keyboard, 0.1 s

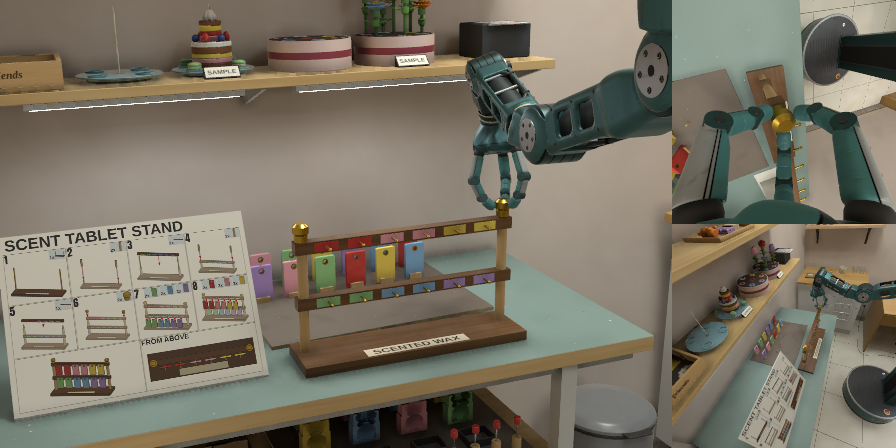R 302 409 1527, 5 96 -27, -34 -24 -91, 29, tips 0 -24 152, 19 11 152, -20 12 152. Base. Camera 667, -1 28 96, 100 3 0

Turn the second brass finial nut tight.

> q4 middle 1 -1 0
